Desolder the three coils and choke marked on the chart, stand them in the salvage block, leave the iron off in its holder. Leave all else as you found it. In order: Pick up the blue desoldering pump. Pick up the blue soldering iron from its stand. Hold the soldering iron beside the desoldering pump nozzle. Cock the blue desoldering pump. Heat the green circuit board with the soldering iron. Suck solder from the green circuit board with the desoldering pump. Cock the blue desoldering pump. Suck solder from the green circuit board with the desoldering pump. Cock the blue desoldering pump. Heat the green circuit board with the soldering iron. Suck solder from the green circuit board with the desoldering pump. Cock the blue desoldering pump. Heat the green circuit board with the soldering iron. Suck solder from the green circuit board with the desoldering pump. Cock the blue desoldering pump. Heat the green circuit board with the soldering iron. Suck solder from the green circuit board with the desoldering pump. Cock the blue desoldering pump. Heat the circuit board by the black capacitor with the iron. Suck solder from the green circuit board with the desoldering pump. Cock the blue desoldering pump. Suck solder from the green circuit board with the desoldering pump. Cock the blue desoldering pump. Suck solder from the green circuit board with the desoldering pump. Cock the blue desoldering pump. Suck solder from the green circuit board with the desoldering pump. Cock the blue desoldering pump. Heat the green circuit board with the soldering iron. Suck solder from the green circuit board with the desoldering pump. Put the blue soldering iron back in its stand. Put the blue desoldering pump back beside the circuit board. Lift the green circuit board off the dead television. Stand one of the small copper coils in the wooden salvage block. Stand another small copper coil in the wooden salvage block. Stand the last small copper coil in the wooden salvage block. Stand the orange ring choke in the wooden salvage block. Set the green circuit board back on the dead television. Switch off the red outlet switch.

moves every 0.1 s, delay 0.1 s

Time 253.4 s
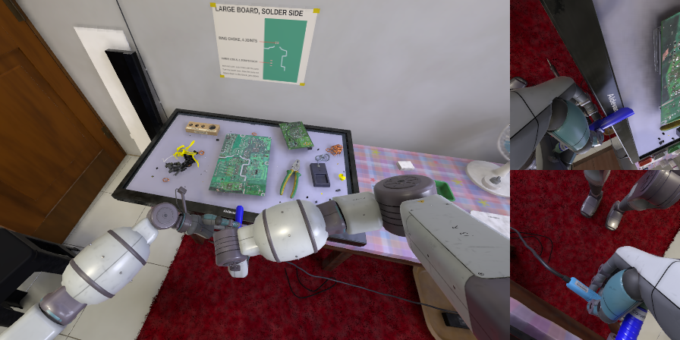C552 R488701312508572569490569429013t520542653i531574654m506576655e584604307 L480680324600502497502400499019t521459653i531419655m506421655e370630226 E500552

hold
hold
hold
hold
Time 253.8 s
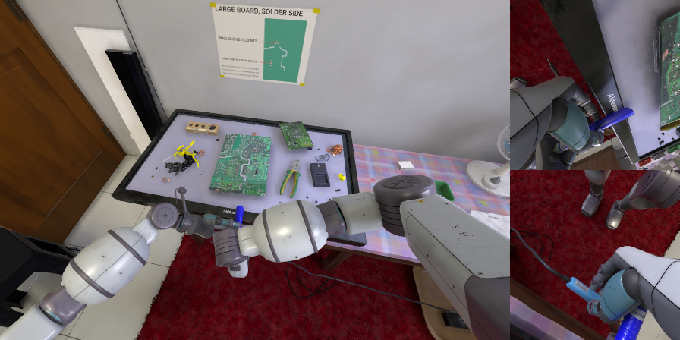C552 R488701312508571569490570429013t520542653i531574654m506576655e584604307 L480680324600502497502400499019t521459653i530419655m506421655e370630226 E500552

L500500500t501490497i500509497m500507497
L500501500500500499500t500496499i500503499m500503499
L500502499500500498500t500501500i500499500m500499500
hold
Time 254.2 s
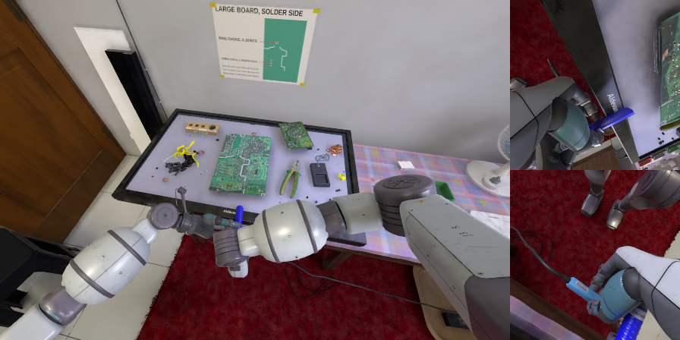C552 R488701312508571570490570429013t520542653i531574654m506576655e584604308 L480680324600502497502400499020t521460653i530419655m506421654e370630226 E500552

L501502499499500499500m500499500
Lt500501500i500501500m500499500
Lt500502500i500499500m500497500
Lt500503500i500498500m500497500
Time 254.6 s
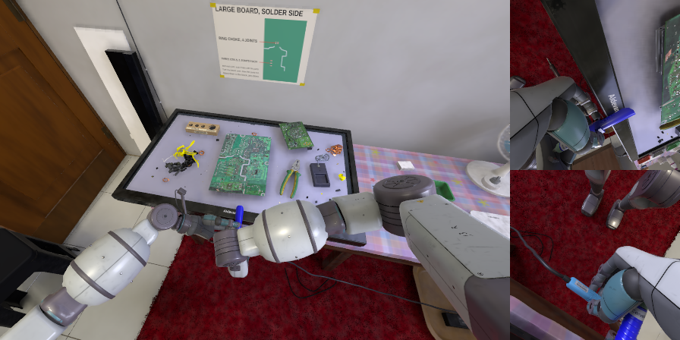C552 R488701312508571570490570429013t520542653i531574654m506576655e584604308 L480680324600500497500400499025t522462653i530416656m506419655e371630225 E500552

Li499498499
hold
Lt500502500i500501500
L499501502i500503500m500501500
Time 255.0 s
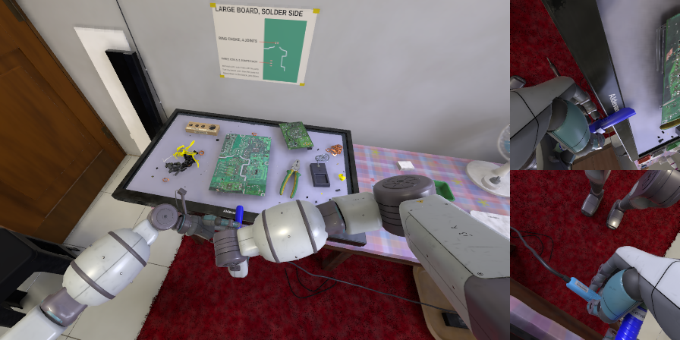C552 R488701312509571570490570429013t520542653i531574654m506576655e584605308 L480680323600500497500400499029t522465653i530414655m506416655e371630225 E500552

hold
L500501502
hold
L500501501
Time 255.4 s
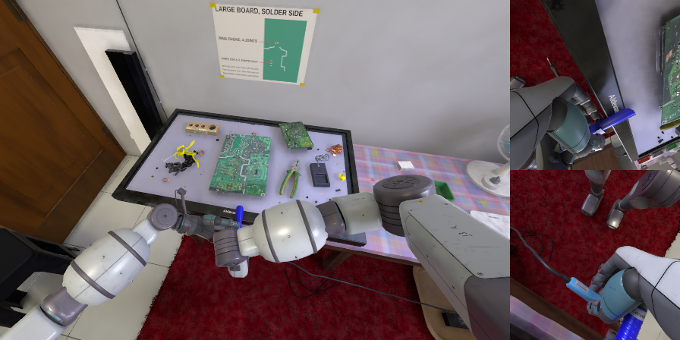C552 R488701312509571570490570430013t520542653i531574654m506576655e584605308 L480680324600500497500400499029t521466653i530416655m506417655e371630226 E500552

Li500502500
Lt500497500i500501500m500504500
Lt500495500m500505500
Lm500505500
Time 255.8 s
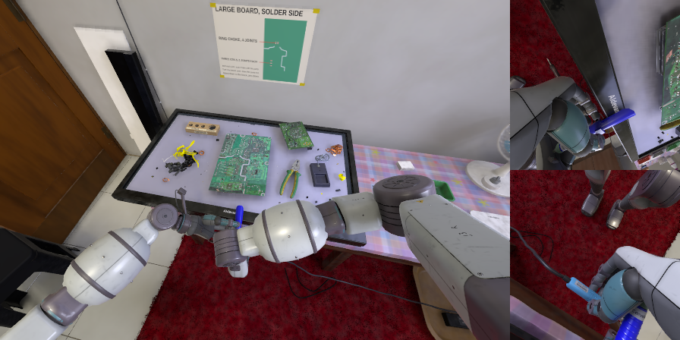C552 R488701312509571570490570429013t520542653i531574654m506576655e584605308 L480680324600500497500400499028t521466653i530417655m506418655e371630226 E500552

Lt500496500m500506500
Lt500498499i500504499m500501499
Lt500497499i500505499
hold
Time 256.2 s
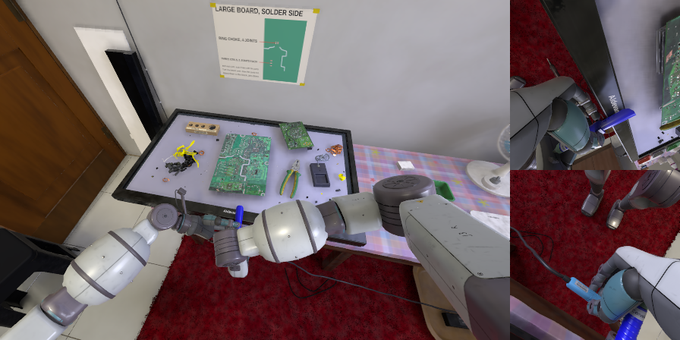C552 R488701312509571570490570429013t520542653i531574654m506576655e584605308 L480680324600500497500400499023t522463653i530417655m506422655e371630225 E500552

Li500503499
Lm500502499
hold
hold
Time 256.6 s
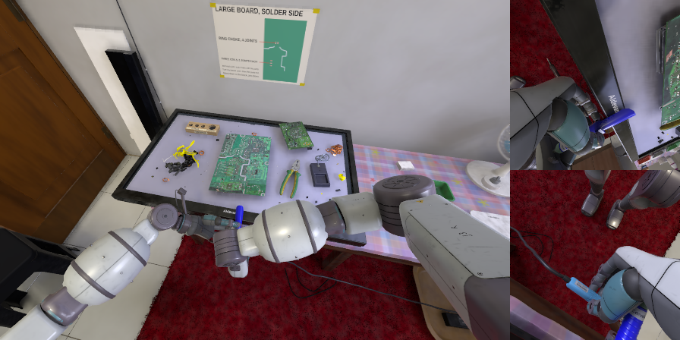C552 R488701312509571570490570429013t520542653i531574654m506576655e584605308 L480680324600500497500400499023t522463653i530418654m505422654e371630226 E500552

R502502500
R502502490e502499500 L500501499
R502502480
R500501472 L499500499
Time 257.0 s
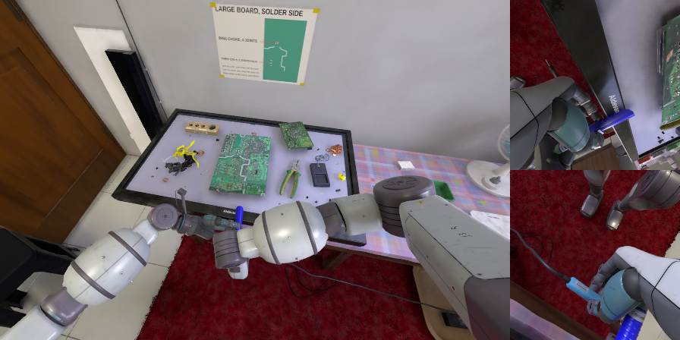C552 R488701309509573568490569428013t520542653i531574654m506576655e584605307 L480680323600500497500400500023t521463653i530418654m505422654e371630225 E500552

R499500463 L500498499
R500497459 L500494500
R507488461 L498483500
R515477468500500499500 L494472501
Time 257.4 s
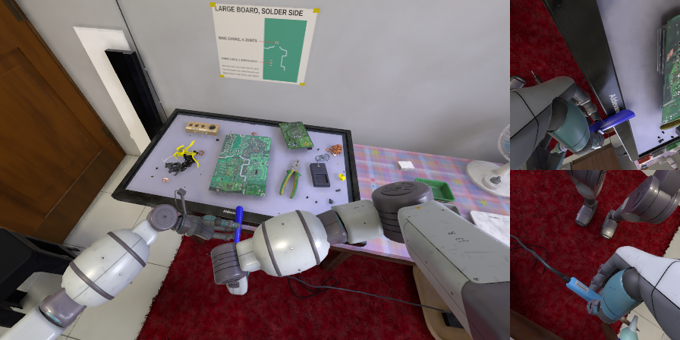C552 R488701295510575565489566426013t520542653i531574654m506576655e585609303 L480679323600500497500400499023t521463653i530418654m505422654e370629225 E500552

R523464486500499497500 L492466503502500500500
R527457500500497496500 L492467507504500500500
R530452511499497495500e522466514 L491469512510500500500t502496499m500501500
R530452513499497494500e521464514 L491472515516499500500
